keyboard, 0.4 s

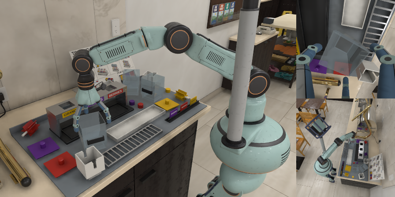R -229 550 808, 0 100 0, 45 0 -89, 132, tips 0 -73 147, 64 38 147, -64 38 147. Base. Camera 698, 1 49 87, 100 -1 0

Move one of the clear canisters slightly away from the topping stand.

> f9 x10 thumb 0 4 0 index -6 -4 0 middle 6 -4 0
